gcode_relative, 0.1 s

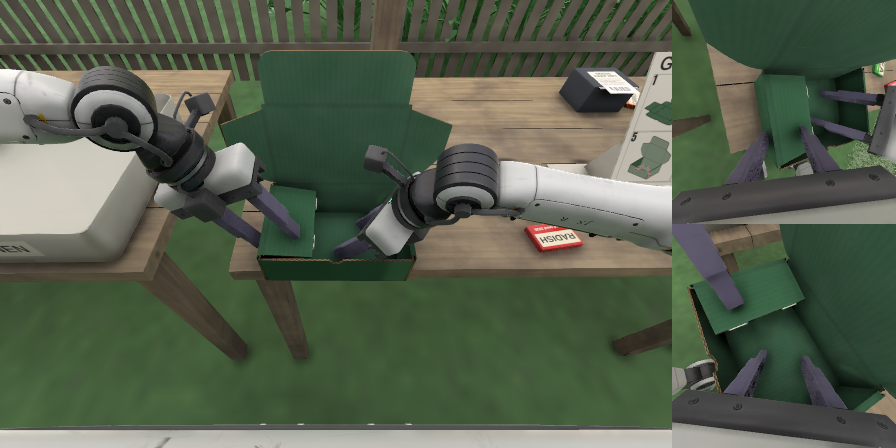R 448 -31 819, 30 42 -86, 82 -58 0, 64. L 416 99 874, 9 -41 -91, -1 -91 41, 58. Base. Head 0 53. Camera 142 0 1261, 61 0 -80, 0 -100 0

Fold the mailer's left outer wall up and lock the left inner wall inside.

T1 G91 G1 X0.0 Y0.0 Z0.0 A0.0 B0.0 C0.0 S64.1
T2 G91 G1 X-0.1 Y-0.9 Z-2.1 A3.6 B-0.1 C0.2 S55.4
